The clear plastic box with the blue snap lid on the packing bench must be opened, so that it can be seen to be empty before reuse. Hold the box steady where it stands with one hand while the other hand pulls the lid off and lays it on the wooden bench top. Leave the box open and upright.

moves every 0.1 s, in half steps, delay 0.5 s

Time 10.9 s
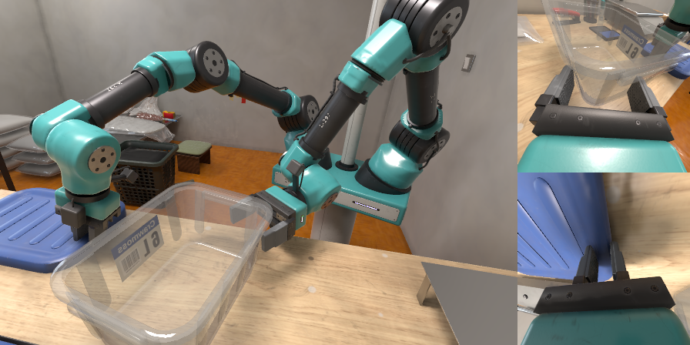C527 R417599356480598504596520483026 L495583350425511435435500576090

R522422495 L562494542
R531418494 L568484545
R537424493 L568476542
R540436495 L565462536
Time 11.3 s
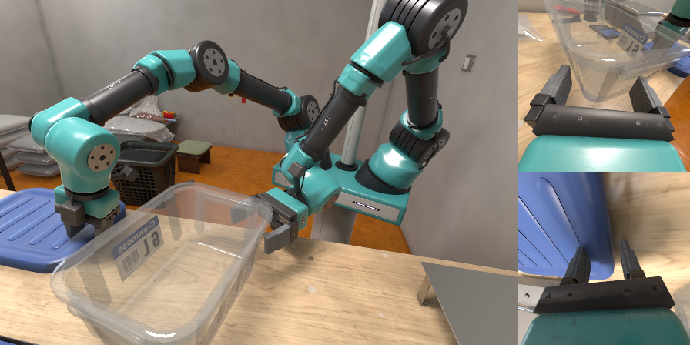C527 R417597356480598504596520483048 L496584352425511435435500576094

R532454496 L558454529
R518476498 L547454522
L532462516
R500500498 L515478508
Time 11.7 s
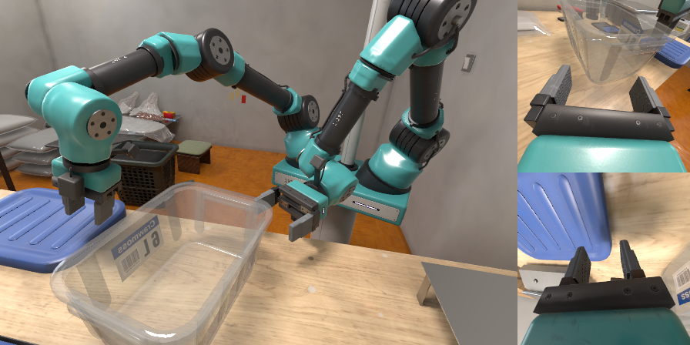C527 R421581355480598504596521483048 L508583360425511435435500576094

hold
hold
L500500498
hold
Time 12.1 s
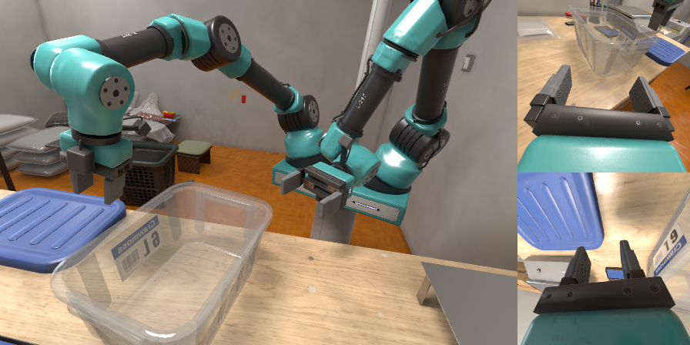C527 R428571354480598504596521483048 L522573367425511435435500576094

hold
hold
hold
hold
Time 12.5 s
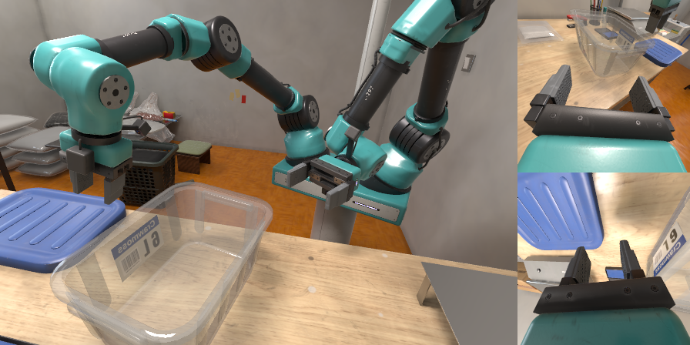C527 R428571354480598504596521483048 L523571368425511435435500576094

hold
hold
hold
hold
